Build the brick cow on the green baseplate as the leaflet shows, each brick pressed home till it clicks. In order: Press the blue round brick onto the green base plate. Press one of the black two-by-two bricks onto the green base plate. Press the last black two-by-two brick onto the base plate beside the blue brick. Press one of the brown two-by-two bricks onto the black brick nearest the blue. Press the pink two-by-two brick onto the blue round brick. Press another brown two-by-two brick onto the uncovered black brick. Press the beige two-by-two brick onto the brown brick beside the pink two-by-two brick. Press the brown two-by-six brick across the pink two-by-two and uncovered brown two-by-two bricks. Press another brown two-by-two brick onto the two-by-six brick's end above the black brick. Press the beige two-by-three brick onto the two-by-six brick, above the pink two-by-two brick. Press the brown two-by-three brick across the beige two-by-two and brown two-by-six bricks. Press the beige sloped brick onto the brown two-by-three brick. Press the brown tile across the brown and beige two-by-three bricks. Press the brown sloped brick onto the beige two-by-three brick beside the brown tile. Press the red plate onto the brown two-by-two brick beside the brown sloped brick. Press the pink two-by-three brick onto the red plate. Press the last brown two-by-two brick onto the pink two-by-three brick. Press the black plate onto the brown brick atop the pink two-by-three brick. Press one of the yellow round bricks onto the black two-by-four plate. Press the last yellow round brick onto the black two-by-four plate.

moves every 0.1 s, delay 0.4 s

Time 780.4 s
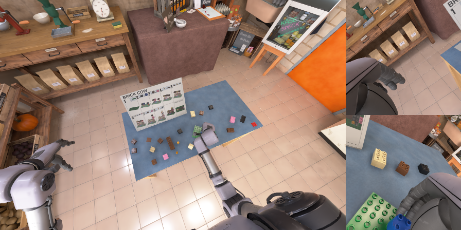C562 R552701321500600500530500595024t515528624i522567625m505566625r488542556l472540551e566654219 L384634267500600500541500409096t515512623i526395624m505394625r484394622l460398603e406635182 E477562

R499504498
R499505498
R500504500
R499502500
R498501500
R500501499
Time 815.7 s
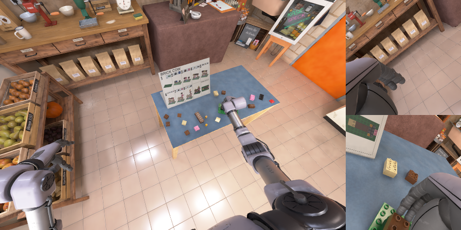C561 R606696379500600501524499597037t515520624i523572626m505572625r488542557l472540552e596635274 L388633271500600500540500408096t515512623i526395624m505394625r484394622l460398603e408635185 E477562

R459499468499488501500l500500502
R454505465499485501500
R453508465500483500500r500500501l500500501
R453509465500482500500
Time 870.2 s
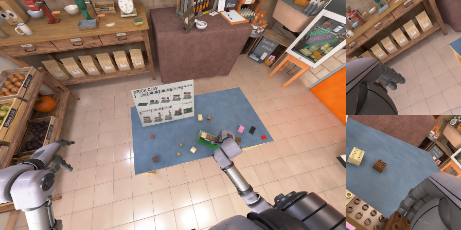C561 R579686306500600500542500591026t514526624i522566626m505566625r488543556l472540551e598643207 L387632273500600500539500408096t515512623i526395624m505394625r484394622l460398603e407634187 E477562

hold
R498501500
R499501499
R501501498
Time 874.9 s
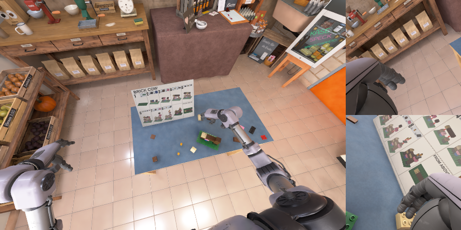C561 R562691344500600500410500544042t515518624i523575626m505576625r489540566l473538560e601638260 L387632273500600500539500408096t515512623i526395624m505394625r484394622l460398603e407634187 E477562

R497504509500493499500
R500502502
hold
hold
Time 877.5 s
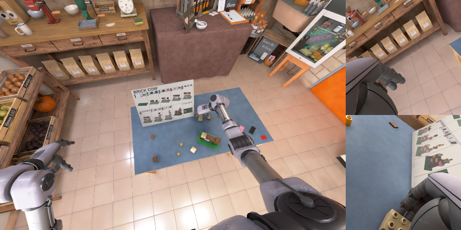C561 R556704356500600500400500504030t515522625i522567625m505566626r489540566l473538560e580633282 L387632273500600500539500408096t515512623i526395624m505394625r484394622l460398603e407634186 E477562

R502484502500501500500i499483495m500485494r500500497l500500498
R503478503500509500500t505532489l500500498
R505474504500517500500r500500497l500500498
R505476504500525501500r500501497l500500498
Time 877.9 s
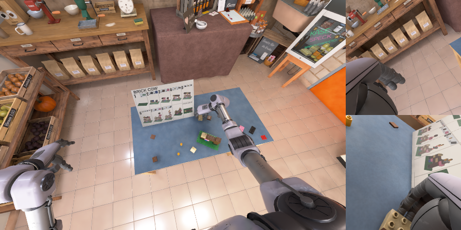C561 R556704356500600500400500504026t514525624i522565625m505566625r489540563l473538557e581634281 L387632273500600500539500408096t515512623i526395624m505394625r484394622l460398603e407634187 E477562

R506479505500530501500
R505482505500533501500i499482494r500501498l500501498
R505483505500534500500
R505484505500533500500r500501498l500501498
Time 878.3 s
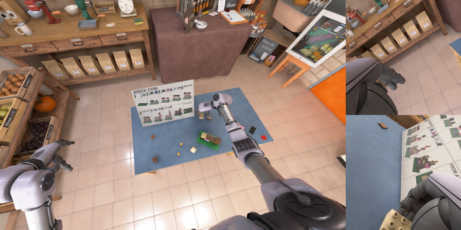C561 R558694358501600500402500520026t515525624i522566625m505566625r489540560l473538555e588636275 L387632273500600500539500408096t515512623i526395624m505394625r484394622l460398603e407634186 E477562

R505484506500533500500
R505483507500533501500
R506482507500533500500t504532488r500501499l500501499
R506482506500528500500
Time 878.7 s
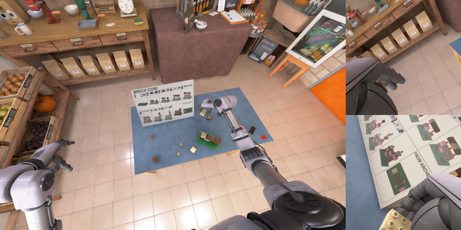C561 R560686360500600500422500562026t515525624i522566625m505566625r488541557l473539553e594639266 L387632273500600500539500408096t515512623i526395624m505394625r484394622l460398603e407634186 E477562

R505485505500520500500
R504491503500511500500
hold
hold
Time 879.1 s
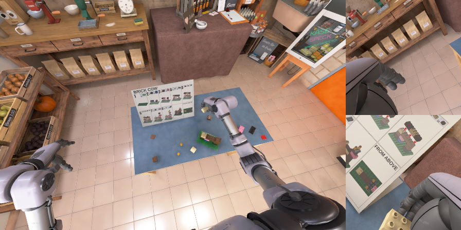C561 R563679363500600500459500591026t515525624i522566625m505566625r488542556l472539551e591641263 L387632273500600500539500408096t515512623i526395624m505394625r484394622l460398603e407634187 E477562

hold
hold
hold
B498503498
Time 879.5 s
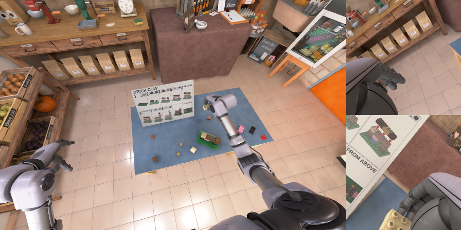C561 R564676364499600500472500596026t515525624i522566625m505566625r488543556l472540551e590642263 L387632273500600500539500408096t515512623i526395624m505394625r484394622l460398603e407634186 E477562

B491511493
R499501499 B482522487
B473532480
B466541474
B462547470
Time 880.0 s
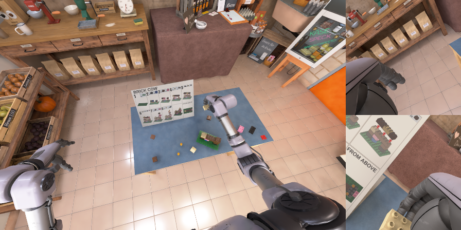C561 R564675363500600500472499596026t515525624i522566625m505566625r488543556l472540551e590642261 L387632273500600500538500408096t515512623i526395624m505394625r484394622l460398603e406634186 E477562

B460549469
B461548470
B465543473
B470537477
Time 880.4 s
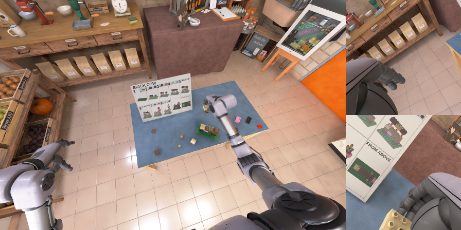C562 R562677357500600500472500596026t515525624i522566625m505566625r488543556l472540551e588643256 L385633268500600500538500407096t515512623i526395624m505394625r484394622l460398603e404635181 E477562

B477528482
B486517489
hold
hold
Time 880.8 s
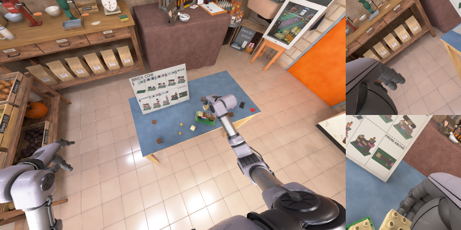C562 R560679356499600500473500596026t515525624i522566625m505566625r488543556l472540551e586644255 L382635268500600500537500407096t515512623i526395624m505394625r484394622l460398603e401636182 E477562

hold
hold
hold
hold
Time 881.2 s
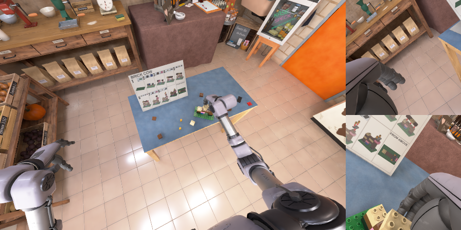C562 R560673362500600500473499596026t515525624i522566625m505566625r488543556l472540551e585639260 L382629274500600500537500407096t515512623i526395624m505394625r484394622l460398603e400631187 E477562

hold
R504504503500513500500
R507509506500527500500
R507513506500535500500
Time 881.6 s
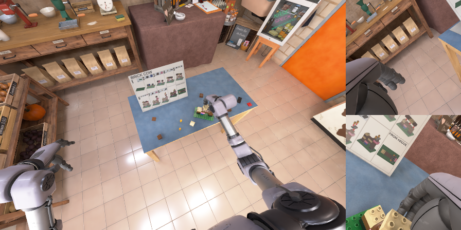C562 R560673361500600500473500596026t515525624i522566625m505566625r488543556l472540551e585639260 L382629273500600500537500407096t515512623i526395624m505394625r484394622l460398603e400631187 E477562

R505514504500534500500
R503517503500524500500
R501518502500511499500
R501512501500504499500
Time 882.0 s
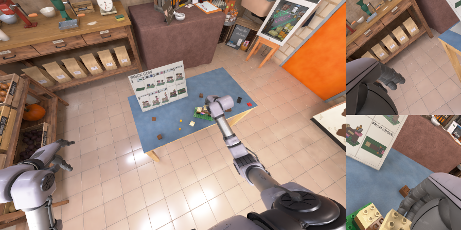C562 R562676363499600500503500600026t515525624i522566625m505566625r488543556l472540551e578641260 L381629273500600500537500407096t515512623i526395624m505394625r484394622l460398603e400631187 E477562

R501505500
hold
hold
hold
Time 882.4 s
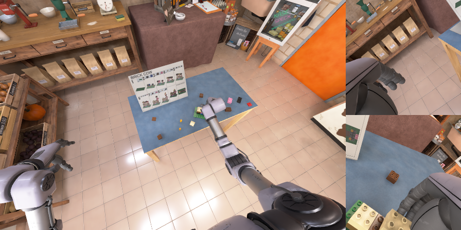C562 R563683364500600500526500597026t515525624i522566625m505566625r488543556l472540551e571642260 L382629273500600500537500407096t515512623i526395624m505394625r484394622l460398603e400631187 E477562

hold
hold
R501500501
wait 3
R501501499501500501500
R502502498501500502500
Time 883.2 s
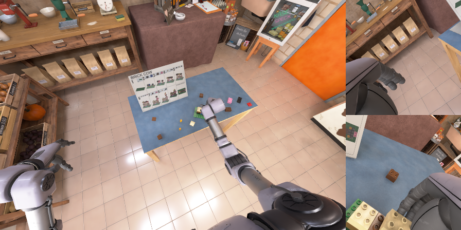C562 R563683364500600500526500597026t515525624i522566625m505566625r488543556l472540551e571642260 L382629273500600500537500407096t515512623i526395624m505394625r484394622l460398603e400631187 E477562

R503503497501500502500
R502503499
R501503499
R500503499
hold
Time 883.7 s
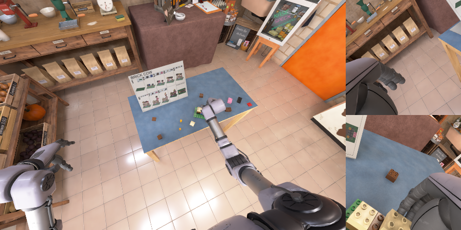C562 R564683363498600501526500597026t515525624i522566625m505566625r488543556l472540551e572642259 L382629273500600500537500407096t515512623i526395624m505394625r484394622l460398603e400631187 E477562

R500501498t505532488i498481493
R500501500
R501501502
hold
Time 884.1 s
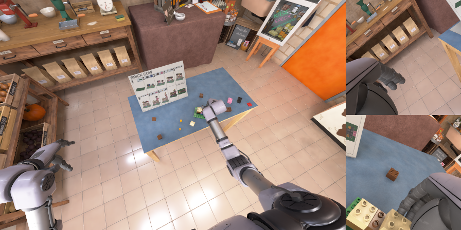C562 R564684363497600502526499597026t515525624i522566625m505566625r488543556l472540551e573643258 L382629273500600500537500407096t515512623i526395624m505394625r484394622l460398603e400631187 E477562

R500501501
R499504499
R499506498
R499509497
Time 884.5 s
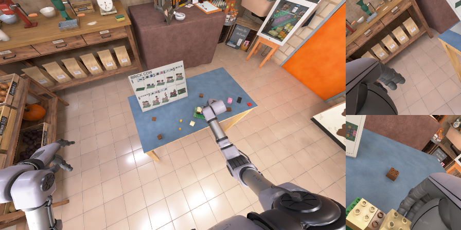C562 R564684363497600501526499597026t515525624i522565625m505565625r488543556l472540551e573643258 L381629273500600500537500407096t515512623i526395624m505394625r484394622l460398603e400631187 E477562

R499512497
R499512496i499482494m500487495
hold
R499506497t503533488i499483494m500485494
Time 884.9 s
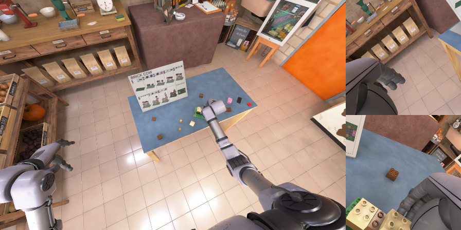C562 R564685363498600502526499597026t515525624i522565625m505565625r488543556l472540551e573643258 L382629273500600500537500407096t515512623i526395624m505394625r484394622l460398603e400631187 E477562

R499502498
hold
hold
hold
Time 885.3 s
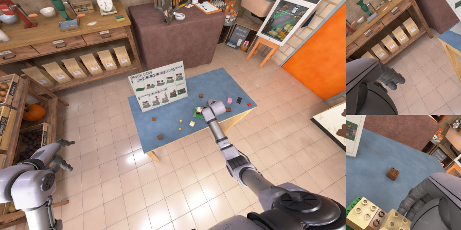C562 R564686363498600502526499597026t515525624i522565625m505565625r488543556l472540551e572643258 L382629273500600500537500407096t515512623i526395624m505394625r484394622l460398603e400631186 E477562

R500501499t503525492i499487496m500488495
Rt501509498i500496499m500496499
R500500500t500499500i500501500m500501500
hold
R499499500i500501500
R500496500t500500499m500501500
R500492500t500498500i500503500m500503500
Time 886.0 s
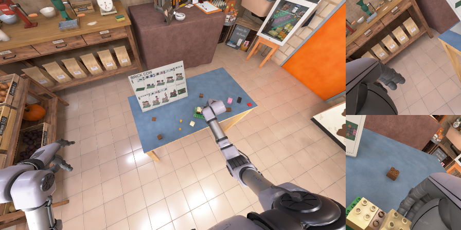C562 R564685363497600501526499597029t514523624i522567625m505567625r488543556l472540551e573643258 L382629273500600500537500407096t515512623i526395624m505394625r484394622l460398603e400631187 E477562

R500488500t500494500i501507500m500508500r500499503l500499502
R501483500r500499505l500499504
R505481501t501497500r500499505l500499505
R518482504500498500500t501500500i500502500r500499506l500499505
R531486507500497500500r500499505l500499504
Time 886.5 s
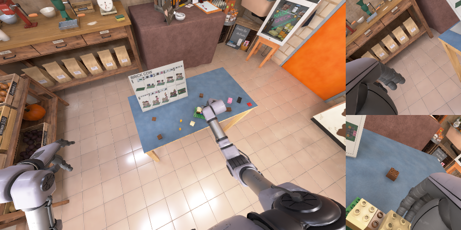C562 R564683363497600501526499597033t514521624i522569625m505569625r488543556l472540551e573642259 L382629273500600500537500407096t515512623i526395624m505394625r484394622l460398603e400631187 E477562

R543498509500495500500r500499505l500499503
R548510510500493499500
R550516510499492499500l500500501
R550518510500491499500l500500501
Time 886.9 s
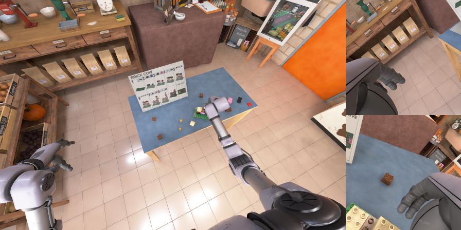C562 R569676364498600502524499597043t515518624i523575625m505575625r489541562l473538557e581640260 L381629273500600500537500407096t515512623i526395624m505394625r484394622l460398603e400631187 E477562

R549518510500491499500
R548520509500492499500
R543520509500493500500
R536521508501495500500
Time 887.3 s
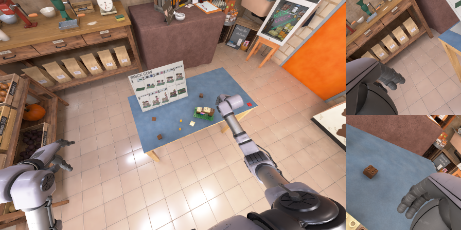C562 R589680368498600500514500599042t515518624i523575625m505575625r489540566l473538559e596632262 L381629273500600500537500407096t515512623i526395624m505394625r484394622l460398603e400631186 E477562

R523519505501497499500
R512517502500498499500
R504511501
hold
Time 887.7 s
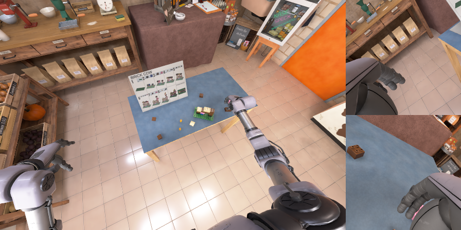C562 R606687371499600500503500600042t515518624i523575625m505575625r489540566l473538560e601627266 L382629273500600500537500407096t515512623i526395624m505394625r484394622l460398603e400631187 E477562

R500500500
hold
R500501500
R500506500
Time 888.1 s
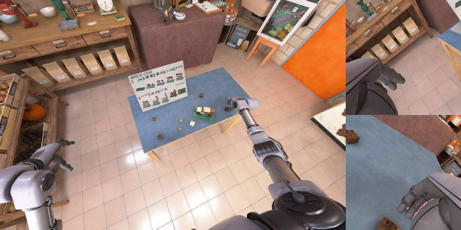C562 R613694372499600500500500600042t515518624i523575625m505575625r489540566l473538560e599626271 L382629273500600500537500407096t515512623i526395624m505394625r484394622l460398603e400631187 E477562

R501513500
R501516500500501500500
R500515500
R499510500
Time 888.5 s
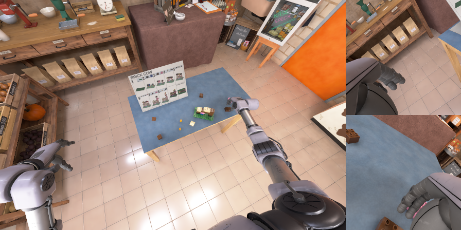C562 R613694372500600500500500600042t515518624i523575625m505575625r489540566l473538560e598626271 L382629273500600500537500407096t515512623i526395624m505394625r484394622l460398603e400631187 E477562

R500506500
hold
hold
hold
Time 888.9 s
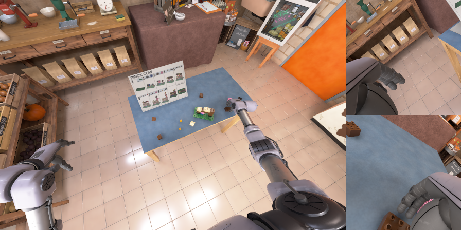C562 R613700372499600500501500600042t515518624i523575625m505575625r489540566l473538560e595626274 L381629273500600500537500407096t515512623i526395624m505394625r484394622l460398603e400631187 E477562

hold
Rt500503500i500496500m500497500
Rt500504500i500495500m500495500
Ri500495500
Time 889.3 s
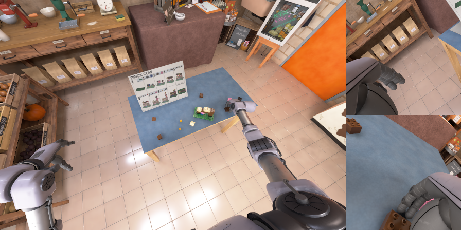C562 R613701372500600500501500600042t515518624i523575625m505575625r489540566l473538560e594626274 L382629273500600500537500407096t515512623i526395624m505394625r484394622l460398603e400631187 E477562

Rt500504500i500495500m500495500
Ri500495500m500495500
Rt500503500i500495500m500495500
Rt500499500i499495500m500495500
Rt500504499i500497499m500498499
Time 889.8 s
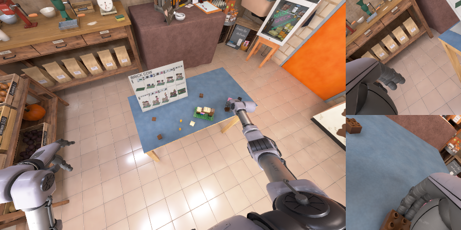C562 R613701372500600500501500600033t515522624i522569625m505570625r489540566l473538560e594626274 L382629273500600500537500407096t515512623i526395624m505394625r484394622l460398603e400631187 E477562

Rt501518496i499492497m500493497r500500498l500500498
Rt503532490i499487495m500489494r500500497
R499496500t503534488i499485495m500486494l500500497
R498488500t504533488i499483495m500485494r500500497
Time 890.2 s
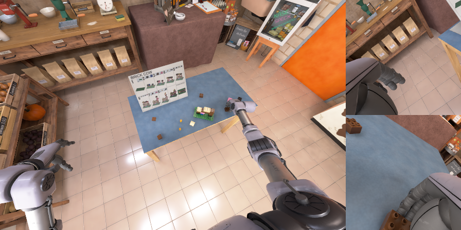C562 R613701372500600500501500600029t515521624i522565626m505565625r489540566l473538560e594626274 L382629273500600500537500407096t515512623i526395624m505394625r484394622l460398603e400631187 E477562

R495479499r500500497l500500498
R488470498500501500500l500500498
R477467497500502500500r500500497l500500498
R466469496500503500500
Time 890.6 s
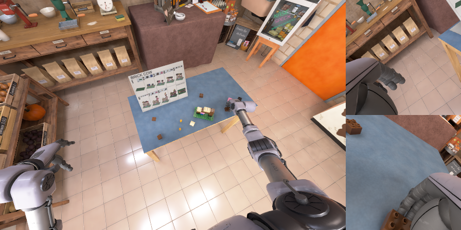C562 R613699372500600500501500600026t515525624i522565625m505566625r489540563l473538557e595627273 L381629273500600500537500407096t515512623i526395624m505394625r484394622l460398603e400631187 E477562

R458472496500504500500m500484493r500501497l500501498
R453474495500505501500
R452477495499506501500
R453477495499506500500r500501498l500501498
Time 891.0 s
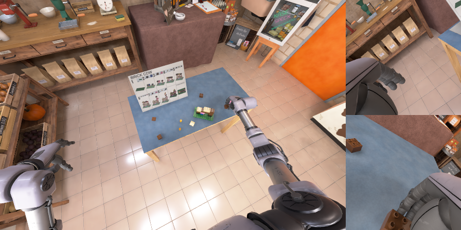C562 R604687371500600500503500600026t515525624i522566625m505566625r489540559l473538555e600628266 L382629273500600500537500407096t515512623i526395624m505394625r484394622l460398603e400631187 E477562

R452476496500506500500
R452478495500506500500
R451478495500506501500
R451479495499505500500
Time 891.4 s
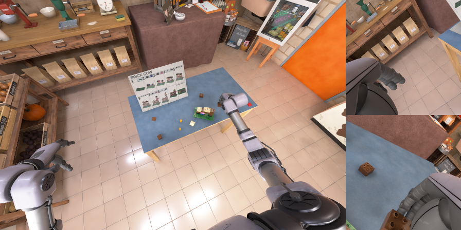C562 R585676370500600500512500599026t515525624i522566626m505566625r488542557l473539553e592634264 L382629273500600500537500407096t515512623i526395624m505394625r484394622l460398603e400631187 E477562

R456491495499505500500
R460511496500504500500
R471528496500504500500
R484536498500503500500
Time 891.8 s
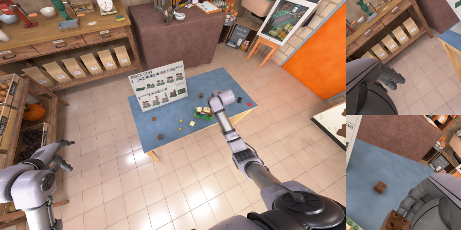C562 R564667368500600500520500598026t515525624i522566626m505566625r488542556l472539551e575639266 L381629273500600500537500407096t515512623i526395624m505394625r484394622l460398603e400631187 E477562

R495534500
R500525500
R501516500
R500507500500500500500
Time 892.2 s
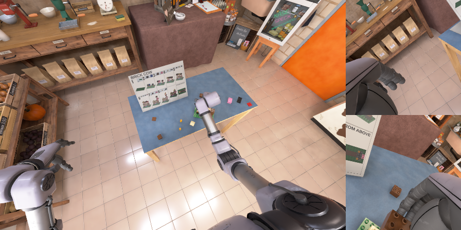C562 R552675367500600500526500597026t515525624i522566626m505566625r488542556l472539551e561642264 L381629273500600500537500407096t515512623i526395624m505394625r484394622l460398603e400631187 E477562

hold
hold
hold
R501502500501499501500
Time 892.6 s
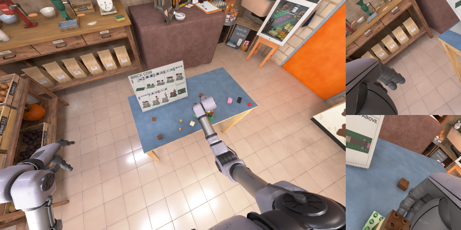C562 R552683367500600500526500596026t515525624i522566626m505566625r488542556l472539551e560642263 L381629273500600500537500407096t515512623i526395624m505394625r484394622l460398603e400631187 E477562

R502504499
R502505498
R501504498500499500500
hold
R500502498
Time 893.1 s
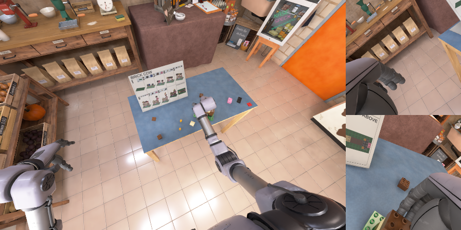C562 R552683367499600501526500597026t515525624i522566626m505566625r488542556l472539551e560642263 L381629273500600500537500407096t515512623i526395624m505394625r484394622l460398603e400631187 E477562

R500502500
R501502502
Rt505532488i499482493m500485494r500501500l500501499
R500502500
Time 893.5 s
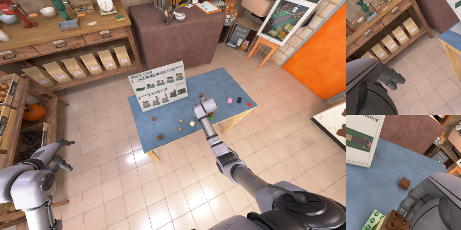C562 R552684366499600501525499597026t515525624i522566626m505565625r488542556l472539551e561643262 L381629273500600500537500407096t515512623i526395624m505394625r484394622l460398603e400631187 E477562

R499505498
R499507498
R499510497
R499513496
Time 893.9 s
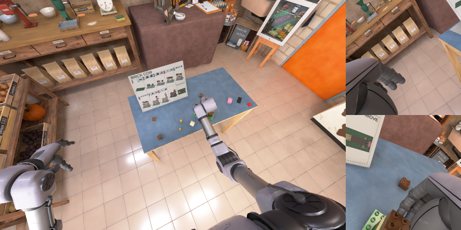C562 R552684367499600501525499597026t515525624i522565625m505565625r488543556l472540551e561642262 L382629273500600500537500407096t515512623i526395624m505394625r484394622l460398603e400631187 E477562

R499513496t505533488i499484495m500487495
R499510496
R499506496t503533488m500486494
R499503497
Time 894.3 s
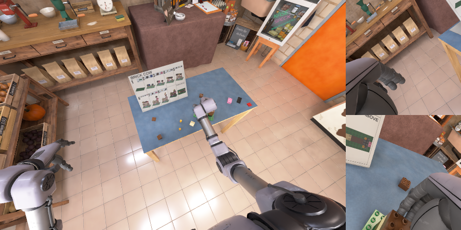C562 R552685367499600502525498597026t515524624i522565625m505565624r488543556l472540550e561643262 L382629273500600500537500407096t515512623i526395624m505394625r484394622l460398603e400631186 E477562

hold
hold
hold
R500502499t502517496i499491498m500492498
R500501499t500501500i500499500m500499500
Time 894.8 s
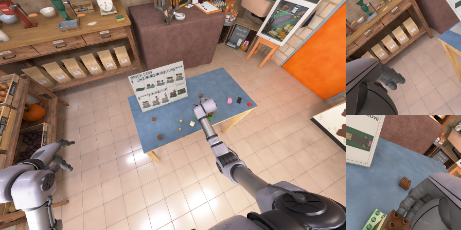C562 R552685367499600501525499597026t514525624i522565625m505565624r488543556l472540550e561643262 L382629273500600500537500407096t515512623i526395624m505394625r484394622l460398603e400631186 E477562

R500500499t500499500i500501500m500501500
hold
R500499499t500500499i500501500m500501500
R500497500i500501500m500501500
R500492500t500496500i501505500m500505500
R500488500t500494501i501508500m500508500r500498504l500499504
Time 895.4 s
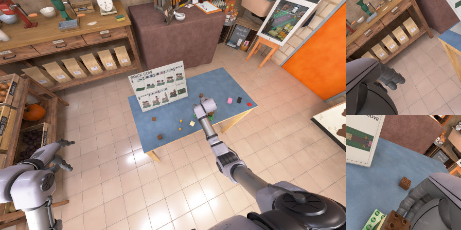C562 R552685367499600501525499597029t514522624i522567625m505566625r488543556l472540550e561642262 L382629273500600500537500407096t515512623i526395624m505394625r484394622l460398603e400631187 E477562

R497486496t501495501r500497506
R494486490500498500500t501499500r500498507l500499504
R487488480500489500500r500499506l500499505
R482492472500478500500r500500504
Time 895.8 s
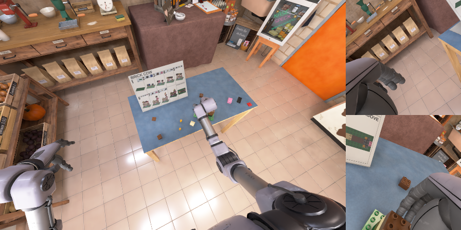C562 R552683367499600501525499597034t514520624i522570625m505570625r488543556l472540551e561642262 L382629273500600500537500407096t515512623i526395624m505394625r484394622l460398603e400631187 E477562

R481496468499470500500l500499504
R482500470499466500500r500500501l500499502
R483503474500464500500r500500501
R484507475500463500500
